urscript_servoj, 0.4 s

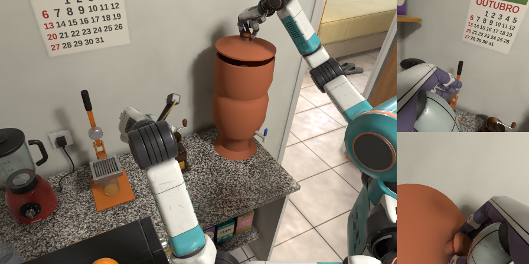R joints 94 65 -39 75 45 -99 3, 508 -601 1382, 3 -29 -96, 93 -34 13, 23, tips 15 27 123, 21 66 123, 4 64 122, -12 59 119, -28 61 108. L joints 72 13 -15 89 59 -90 53, 602 25 1381, -2 -79 -61, -99 10 -9, 93, tips 15 10 122, 21 -103 119, 4 -105 123, -13 -106 119, -28 -102 98. Torso joints 490. Camera 300 534 1820, 26 -73 -63, -94 -34 0
servoj([1.6382, 1.1382, -0.6874, 1.3022, 0.7910, -1.7322, 0.0445]) # right
rq_move(191) # right
set_thumb([0.015, 0.027, 0.123]) # right
set_index([0.021, 0.066, 0.123]) # right
set_middle([0.004, 0.064, 0.122]) # right
set_ring([-0.012, 0.059, 0.119]) # right
set_little([-0.028, 0.061, 0.108]) # right
servoj([1.2626, 0.2328, -0.2558, 1.5583, 1.0376, -1.5667, 0.9239]) # left
rq_move(0) # left
set_thumb([0.015, 0.010, 0.122]) # left
set_index([0.021, -0.103, 0.119]) # left
set_middle([0.004, -0.105, 0.123]) # left
set_ring([-0.013, -0.106, 0.119]) # left
set_little([-0.028, -0.102, 0.098]) # left
set_torso([0.490])

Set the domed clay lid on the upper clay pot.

servoj([1.6176, 1.1605, -0.6793, 1.3136, 0.8059, -1.7197, 0.0406]) # right
rq_move(233) # right
set_thumb([0.016, 0.040, 0.119]) # right
set_index([0.020, 0.057, 0.121]) # right
set_middle([0.004, 0.063, 0.121]) # right
set_little([-0.027, 0.062, 0.108]) # right
servoj([1.2618, 0.2338, -0.2548, 1.5597, 1.0382, -1.5672, 0.9241]) # left
